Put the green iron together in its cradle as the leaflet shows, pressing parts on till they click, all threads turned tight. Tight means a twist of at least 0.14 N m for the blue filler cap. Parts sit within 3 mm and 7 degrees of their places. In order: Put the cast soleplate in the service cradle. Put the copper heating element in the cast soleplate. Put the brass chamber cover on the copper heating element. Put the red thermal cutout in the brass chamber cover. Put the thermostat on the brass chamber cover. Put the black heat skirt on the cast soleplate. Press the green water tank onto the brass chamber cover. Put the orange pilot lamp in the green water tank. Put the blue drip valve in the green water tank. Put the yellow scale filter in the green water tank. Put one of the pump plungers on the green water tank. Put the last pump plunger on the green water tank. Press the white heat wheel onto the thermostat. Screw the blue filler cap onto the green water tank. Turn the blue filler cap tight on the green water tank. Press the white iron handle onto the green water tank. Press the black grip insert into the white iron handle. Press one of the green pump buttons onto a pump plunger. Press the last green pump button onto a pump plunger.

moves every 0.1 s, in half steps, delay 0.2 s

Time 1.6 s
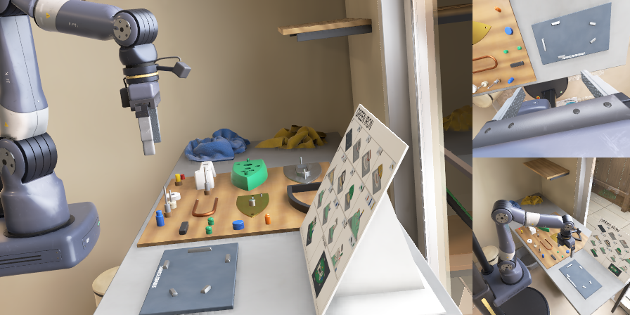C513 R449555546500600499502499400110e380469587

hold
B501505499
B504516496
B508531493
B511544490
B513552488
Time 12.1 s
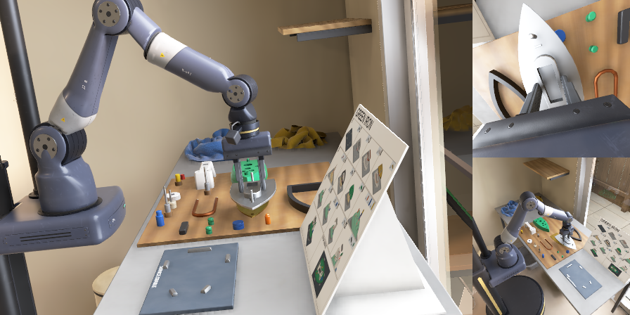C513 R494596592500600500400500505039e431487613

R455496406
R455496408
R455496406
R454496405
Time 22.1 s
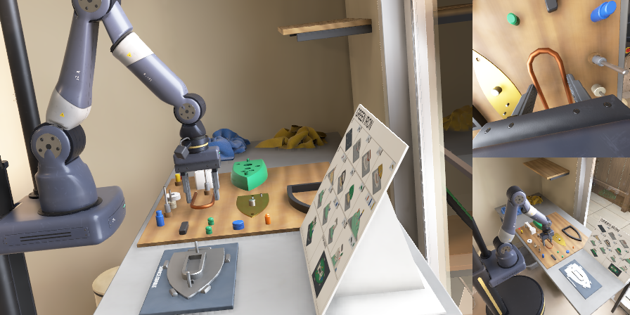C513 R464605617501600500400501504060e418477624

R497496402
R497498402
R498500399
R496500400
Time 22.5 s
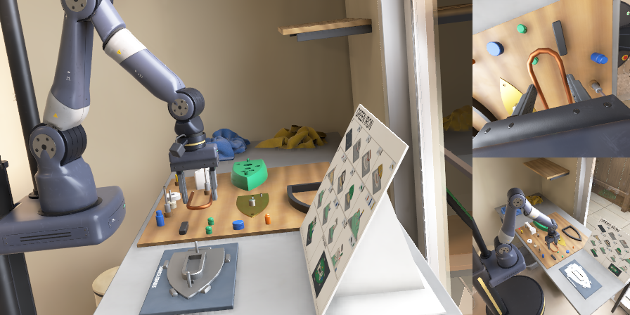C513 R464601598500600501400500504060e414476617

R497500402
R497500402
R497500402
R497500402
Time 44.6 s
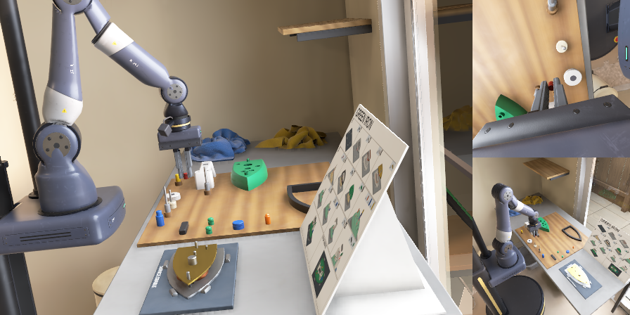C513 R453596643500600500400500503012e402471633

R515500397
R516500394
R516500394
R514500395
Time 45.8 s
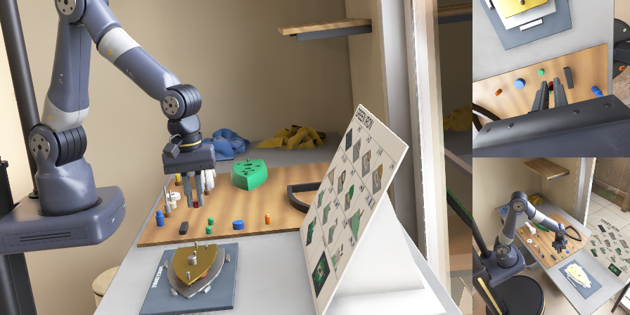C513 R463596574500600500400500503012e413478606

R514502399
R513512405
R512524412
R509528441
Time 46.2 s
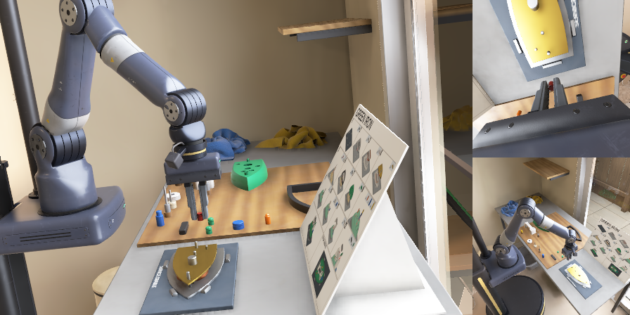C513 R467596551500600500400500503012e417485594

R505524468
R501512488
hold
R498500501
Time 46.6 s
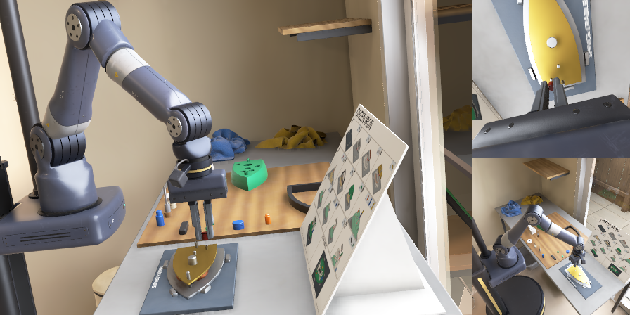C513 R469602537500600500400500503012e422492585

hold
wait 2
R499498503
R497498504
hold
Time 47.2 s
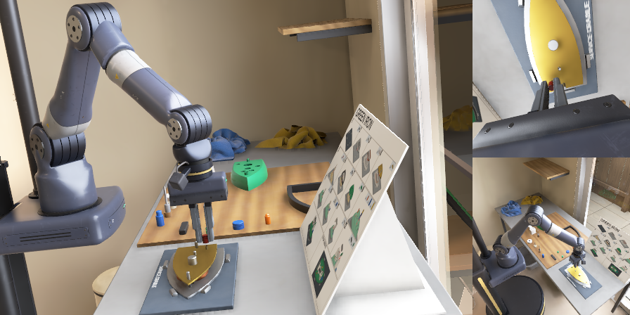C513 R469603537500600499400500503012e422493585

hold
hold
R501502502
R501504502
R500508500498502501500
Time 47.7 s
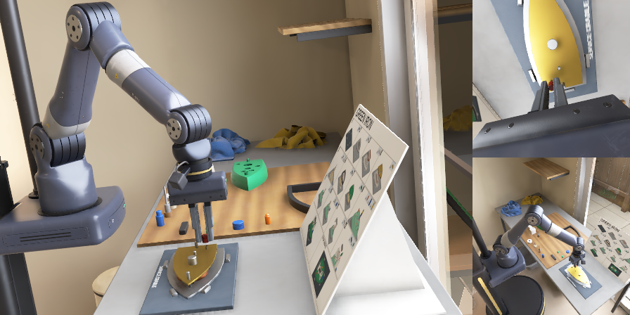C513 R469602537500600499400500503012e422493585

R498510501
R498510501
R498510501
R500510500
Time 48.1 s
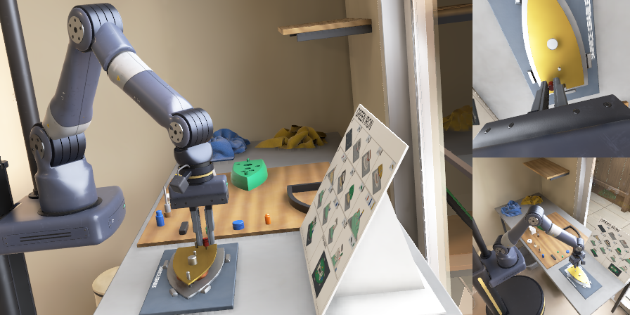C513 R469605537499600499400499504012e422493585

R500508500
hold
hold
R498502501500500500510
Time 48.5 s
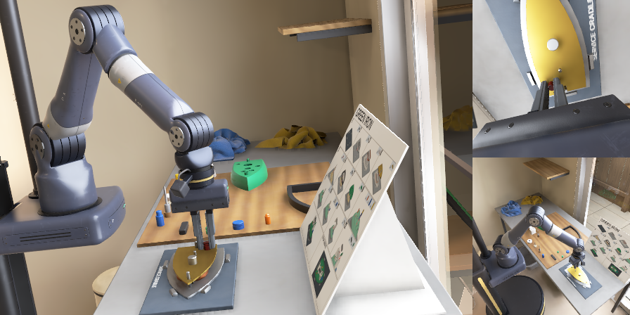C513 R469606537499600499400499504012e423494584

R498502501500500500508
hold
hold
R499492503
R497480506
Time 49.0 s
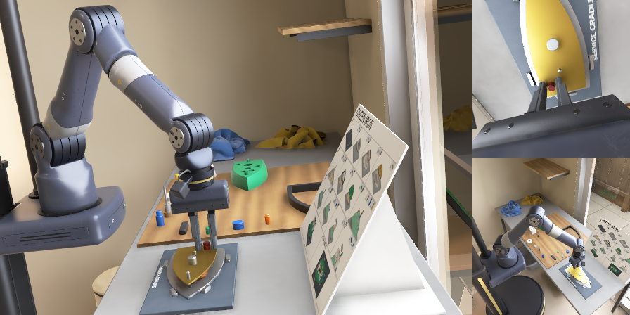C513 R469607537499600499400499504020e423494584

R493462517500500500518
R488442541
R482432564
R478440582
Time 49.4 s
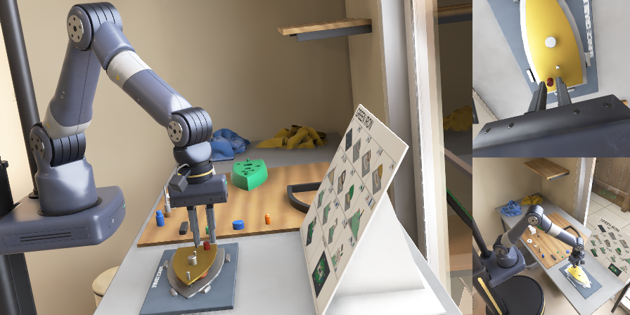C513 R468603539499600499400499504022e421492586

R474460591
R472480596
R473494598
R472500601
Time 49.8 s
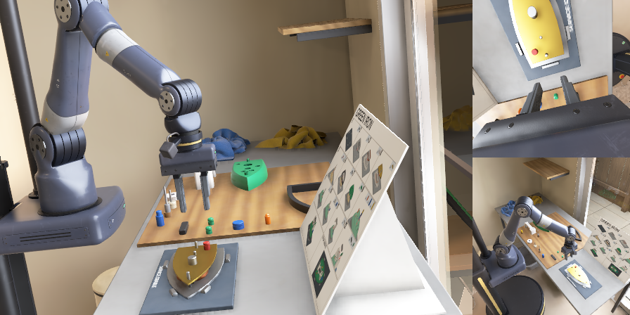C513 R464591556499600498400500504038e413480600

R471500599502498499500
R471500599
R473498598503500501500
R473498598
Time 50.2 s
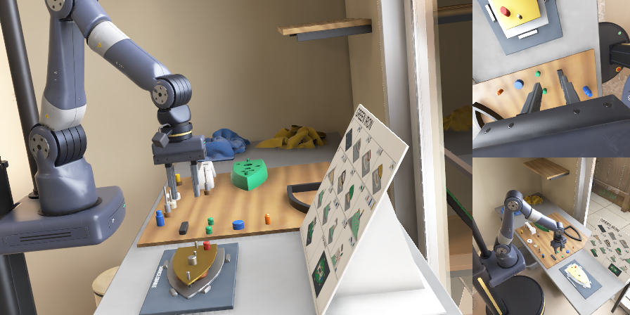C513 R457590578500600498400500504038e405474612

R473500598
R473500598
R473500598
R472500601
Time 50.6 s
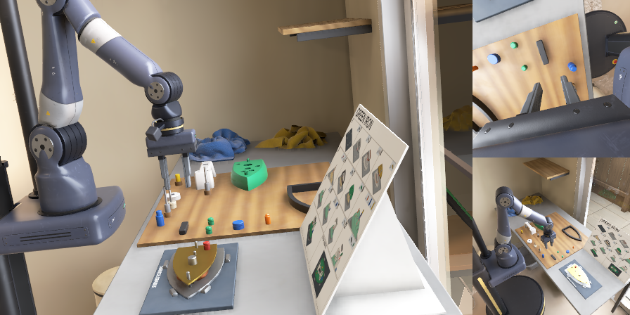C513 R451590599500600499400500503038e398471621

R474508596
R476524590
R480534577
R488532550
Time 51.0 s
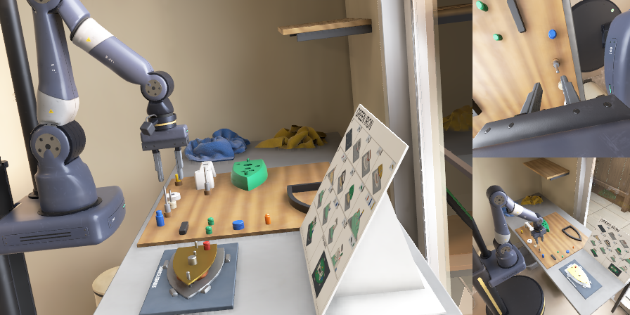C513 R445591621500600499400500503038e390469628

R495524525
hold
R499502503
R500500500502500499500
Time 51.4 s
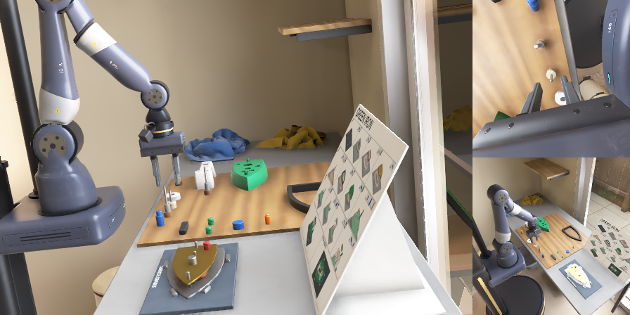C513 R442597632500600499400500503038e394470630

hold
hold
hold
hold
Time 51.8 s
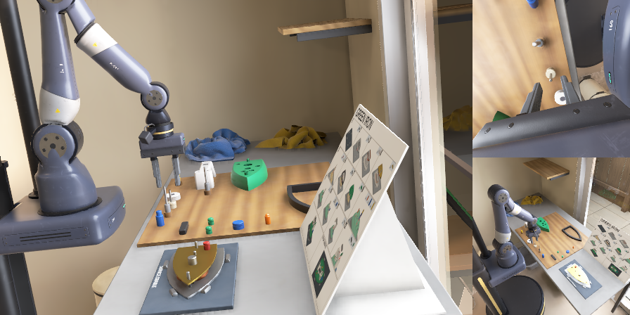C513 R442598633500600500400500503038e395470630

R501500497
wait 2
R499510498
R498522496
R499532498
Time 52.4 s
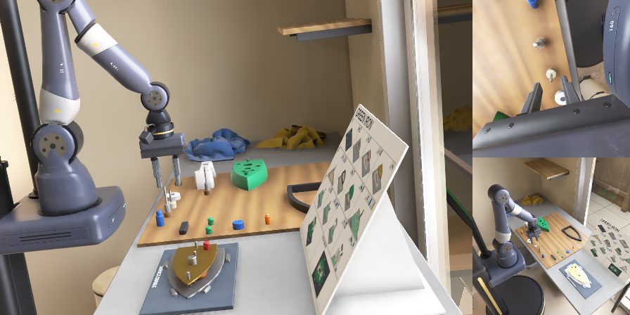C513 R442598633500600500400500503038e395470630

R500540500
R500540500
R499536498
R499528498
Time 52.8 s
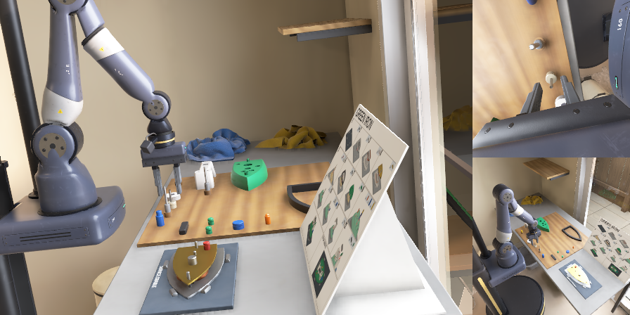C513 R442605633500600500400500503038e403472631

R499518498
R499508498
R500504500
hold
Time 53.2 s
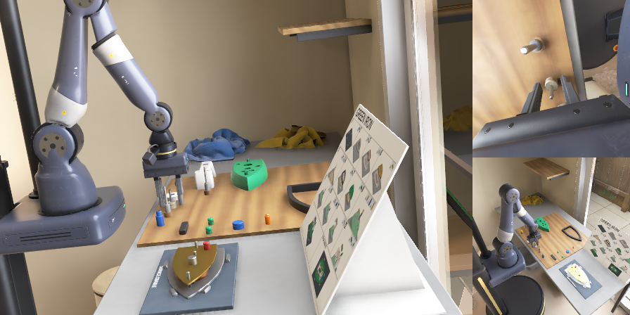C513 R442611633500600500400500503038e411474631

hold
R499498498500500500474
hold
hold
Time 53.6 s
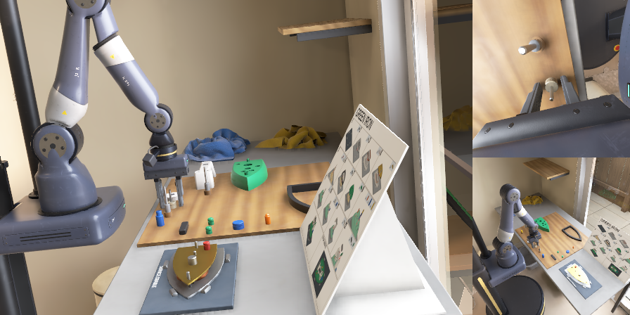C513 R442612633500600500400500503038e412475631

hold
hold
hold
R500498500
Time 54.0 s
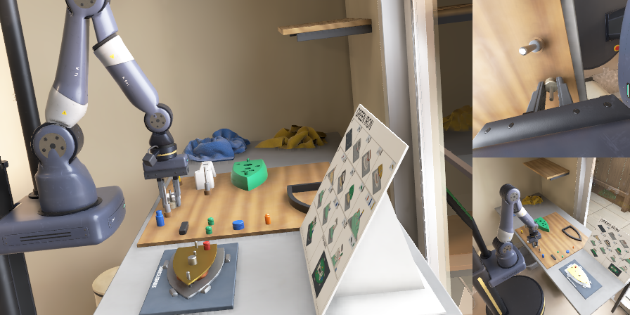C513 R442612633500600500400500503023e412475631

R500484500
R499468498
R499444494
R501424486
R505420463
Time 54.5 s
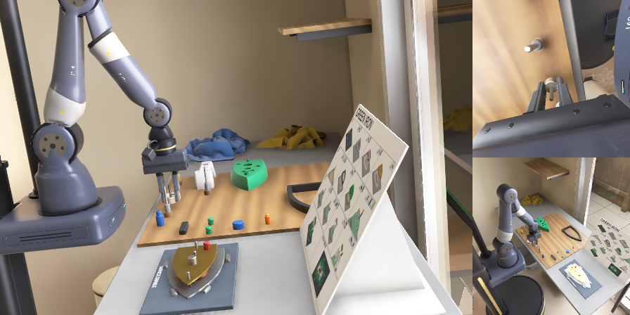C513 R442608633500600500400500503023e407473631

R512430437
R517454414
R521480400
R521496396
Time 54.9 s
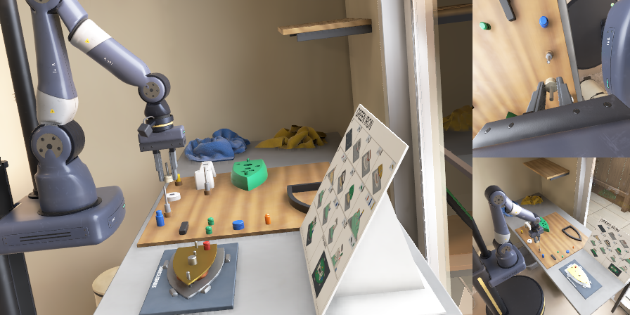C513 R444590622500600500400500503023e389469628

R520500394
R520502394
R522502393
R521502396
